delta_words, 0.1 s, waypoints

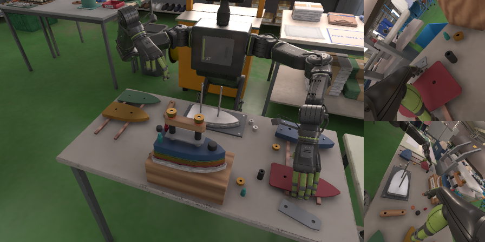R -103 445 841, 3 100 3, 72 -1 -69, 96, tips 15 -11 123, 24 105 124, 6 105 125, -10 40 66, -22 39 59. L 384 652 476, 12 99 -7, 36 2 93, 96, tips 15 21 118, 21 -115 119, 4 -116 120, -13 -116 117, -28 -112 96. Base. Camera 667, 0 64 77, 100 0 0

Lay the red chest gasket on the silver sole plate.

R away 1 tipaway 0t500500499i500500500m500500500r499500500l501499500 L down 4 near 1 tipaway 0t500500500i500500500m500500500r500500499l500500500 B500500500
